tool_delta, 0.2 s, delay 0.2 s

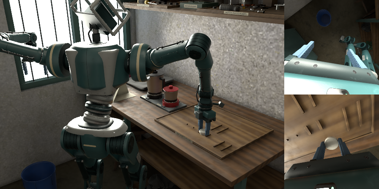R 287 708 1244, 0 100 0, 44 0 -90, 42. L -644 494 1608, -1 100 -1, 100 0 -7, 110. Base. Camera 779, -1 38 93, 100 3 0

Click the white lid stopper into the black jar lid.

R520408473500499486490 L500500500 B500500500
